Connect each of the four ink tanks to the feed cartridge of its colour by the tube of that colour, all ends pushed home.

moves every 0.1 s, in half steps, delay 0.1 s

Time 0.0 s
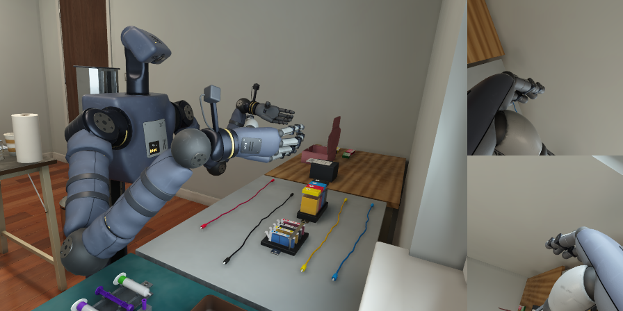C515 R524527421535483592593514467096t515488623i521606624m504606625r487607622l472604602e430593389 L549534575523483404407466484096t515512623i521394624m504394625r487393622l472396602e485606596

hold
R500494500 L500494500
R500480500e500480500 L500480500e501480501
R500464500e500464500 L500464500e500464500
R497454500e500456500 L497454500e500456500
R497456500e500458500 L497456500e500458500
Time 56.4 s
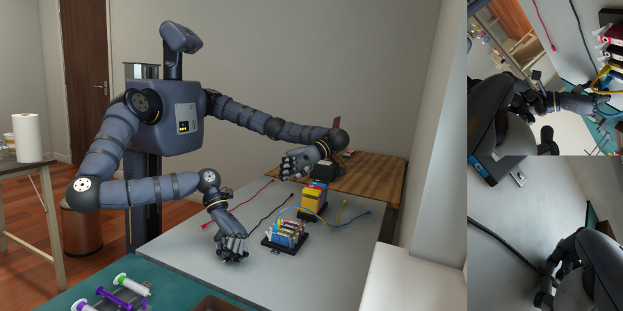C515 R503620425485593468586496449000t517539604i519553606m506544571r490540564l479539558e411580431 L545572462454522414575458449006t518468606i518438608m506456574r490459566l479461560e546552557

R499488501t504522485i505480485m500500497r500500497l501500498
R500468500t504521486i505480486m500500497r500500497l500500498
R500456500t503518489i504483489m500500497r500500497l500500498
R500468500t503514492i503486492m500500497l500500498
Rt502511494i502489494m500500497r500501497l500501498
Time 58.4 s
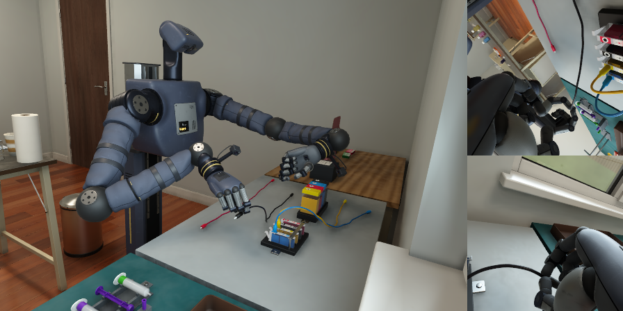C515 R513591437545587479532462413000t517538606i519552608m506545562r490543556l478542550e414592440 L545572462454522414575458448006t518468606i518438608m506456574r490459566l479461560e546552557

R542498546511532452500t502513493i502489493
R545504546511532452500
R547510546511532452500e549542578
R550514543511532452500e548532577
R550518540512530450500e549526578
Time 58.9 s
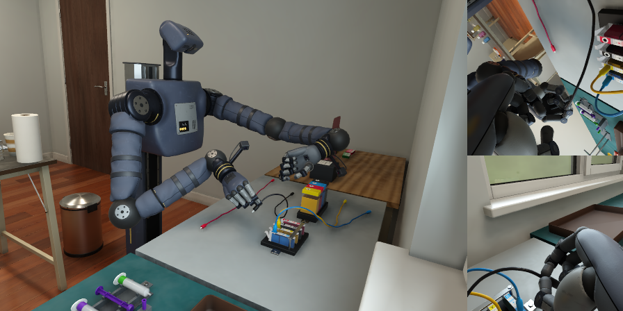C515 R525590449572563470489468406000t517538606i519552608m506545562r490543556l478542550e427606461 L545572462454522414575458449006t518468606i518438608m506456574r490459566l479461560e546552557

R552522539512530450500e549520578
R550526532511530452500e552512573
R550526526511530455500e553504566
R543526519511526460500
R534522514508520466500
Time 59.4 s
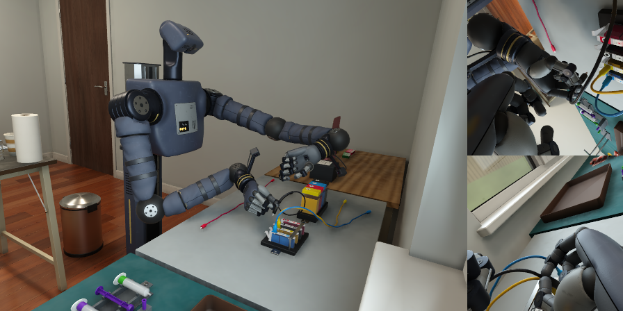C515 R539595458582532453453491412000t517538606i519552608m506545562r490543556l478542550e440610481 L545572462454522414575458449006t518468606i518438608m506456574r490459566l479461560e546552557

R523518508505514474500e531492519
R516512504505510483500e526490505
R510506501503506491500
hold
hold
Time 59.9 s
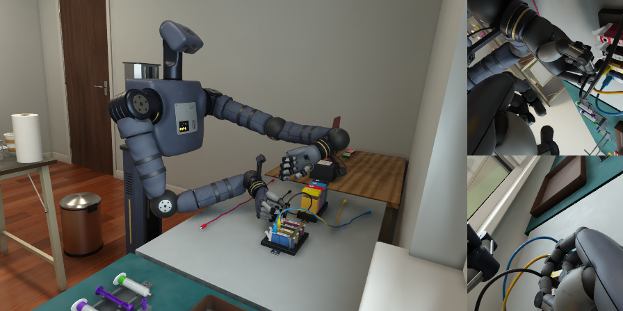C515 R546599460580517443441507419000t517538606i519552608m506545562r490543556l478542550e449609487 L545572462454522414575458449006t518468606i518438608m506456574r490459566l479461560e546552557

hold
hold
hold
hold
R499504499494500509500
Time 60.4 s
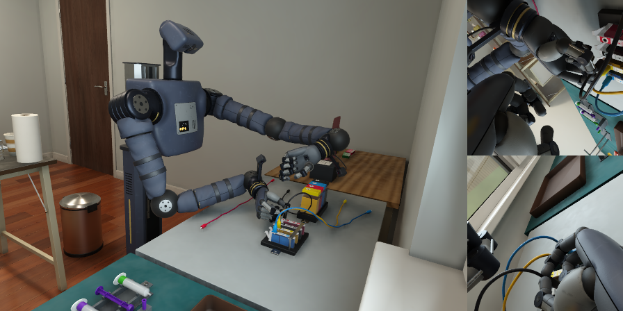C515 R545599460581517443442507419000t517538606i519552608m506545562r490543556l478542550e448609487 L545572462454522414575458449006t518468606i518438608m506456574r490459566l479461560e546552557

R499506496489500517500
R500508497492500514500
R499510499
R497512500
R496510501
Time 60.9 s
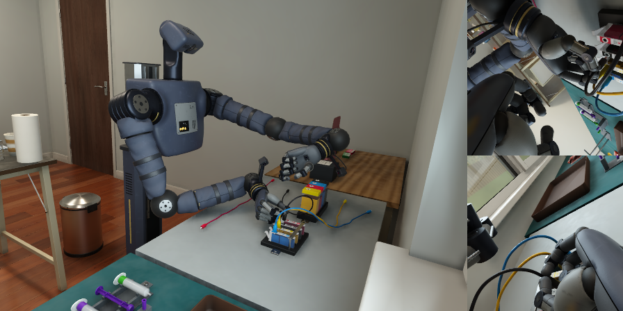C515 R545601459579521442441498419000t517538606i519552608m506545562r490543556l478542550e448609487 L545572462454522414575458449006t518468606i518438608m506456574r490459566l479461560e546552557

R499506501
Rt502514492i502487492
Rt503517490i503485490
Rt503519487i503483487
R499504499t504523484i504480484
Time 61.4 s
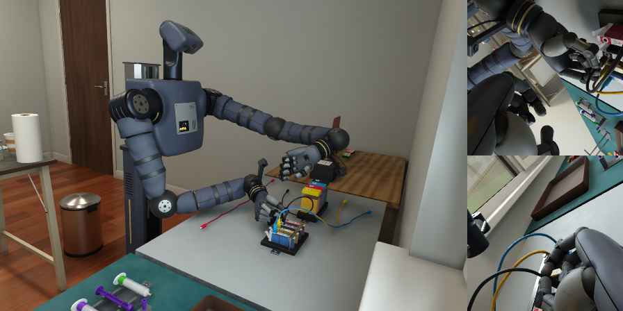C515 R545602459579521442441498419000t517538606i520552608m506545562r490543556l478542550e448609487 L545572462454522414575458449006t518468606i518438608m506456574r490459566l479461560e546552557

R494506500497500497500t504525482i505478482
R490510499497500494500t505526481i505478481
R492516500
R494524500
R496532499501500504500
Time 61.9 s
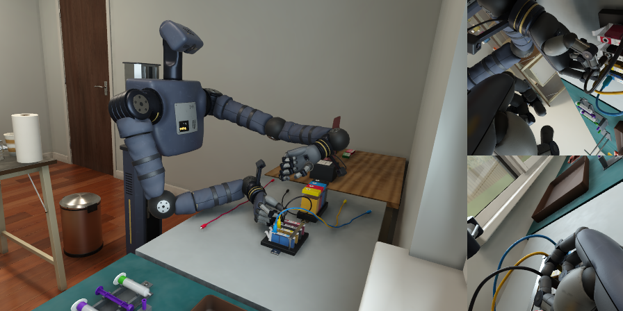C515 R544602460580517442442498419000t518539606i519552608m506545562r490543556l478542550e447609486 L545572463454522414575458449006t518468606i518438608m506456574r490459566l479461560e546552557

R496540499504500507500
R494550497506500511500
R494546497507500510500
R496548499
R496546499 L504504496
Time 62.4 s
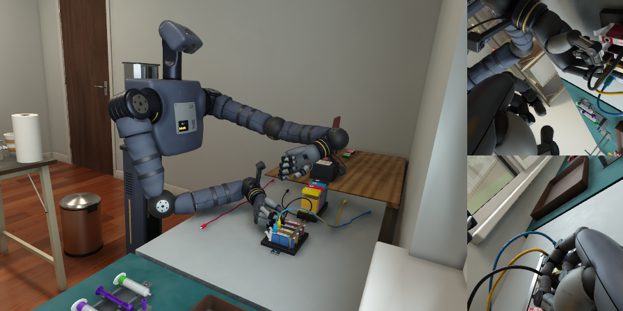C515 R544603459580519443442499419000t518539606i520552607m506545562r490543556l478542550e447609487 L544572463454522414575458449006t518468606i518438608m506456574r490459566l479461560e546552557

R496536499500500506500
R497522500499500501500
R497512500497502500500e497502492 L506502497
R497502500497502500500
R497500500499500499500
